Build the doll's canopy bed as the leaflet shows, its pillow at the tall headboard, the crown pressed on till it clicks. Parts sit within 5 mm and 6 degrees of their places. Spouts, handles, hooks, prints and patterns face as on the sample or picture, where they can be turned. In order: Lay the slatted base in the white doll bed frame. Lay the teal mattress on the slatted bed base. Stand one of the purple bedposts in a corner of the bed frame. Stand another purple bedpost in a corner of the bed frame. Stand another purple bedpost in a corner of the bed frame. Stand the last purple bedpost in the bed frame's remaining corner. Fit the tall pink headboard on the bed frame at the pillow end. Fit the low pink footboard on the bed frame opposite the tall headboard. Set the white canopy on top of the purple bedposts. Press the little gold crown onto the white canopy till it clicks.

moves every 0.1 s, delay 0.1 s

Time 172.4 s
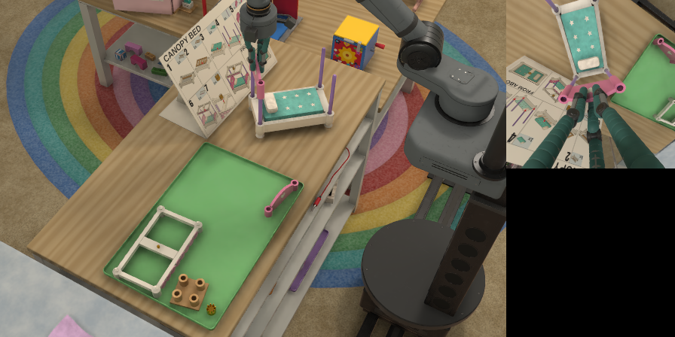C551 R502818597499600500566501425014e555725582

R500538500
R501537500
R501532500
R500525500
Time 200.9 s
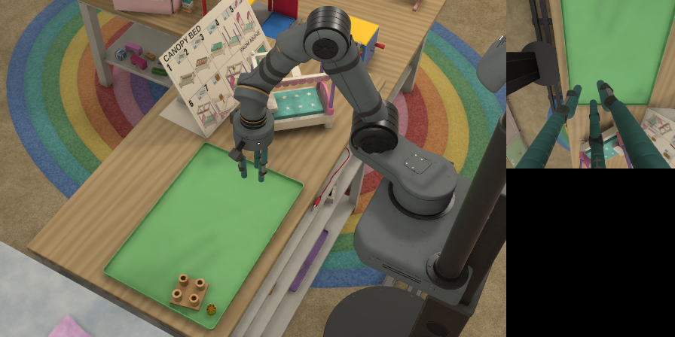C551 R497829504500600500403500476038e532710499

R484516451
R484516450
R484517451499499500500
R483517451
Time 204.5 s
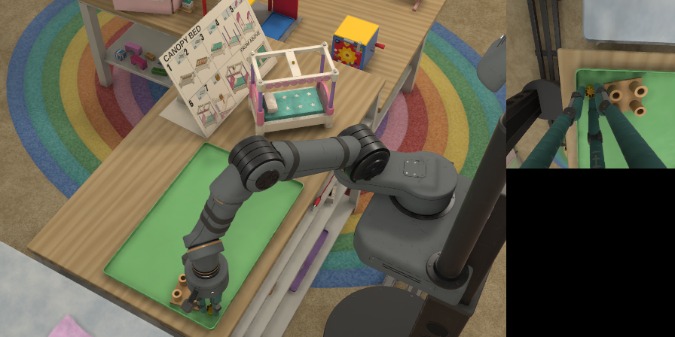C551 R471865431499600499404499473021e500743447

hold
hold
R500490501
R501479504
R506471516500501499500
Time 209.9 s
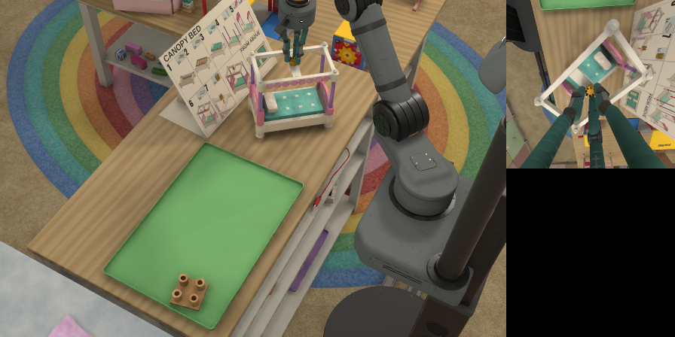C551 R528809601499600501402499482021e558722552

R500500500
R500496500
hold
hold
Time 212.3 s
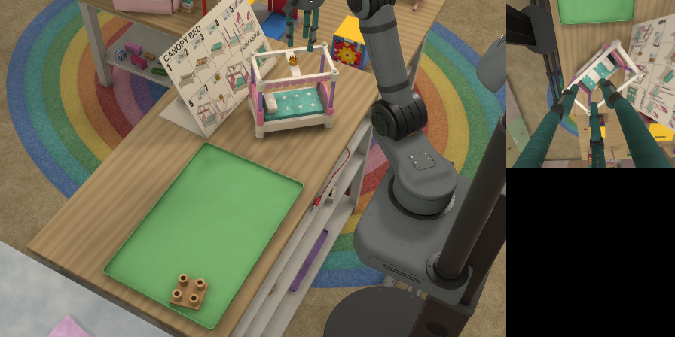C551 R533787592500600500402500482050e563713542

hold
hold
hold
hold
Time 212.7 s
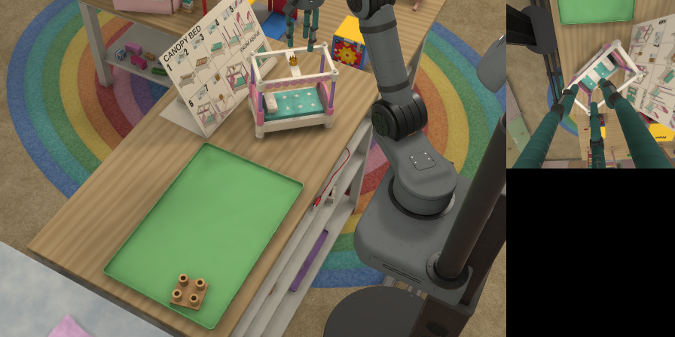C551 R533787592500600500402500482050e563713542

hold
hold
hold
hold
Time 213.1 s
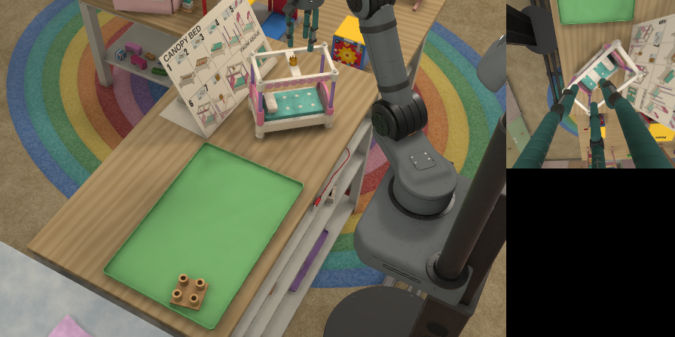C551 R533787592500600500402500482050e563713542

done
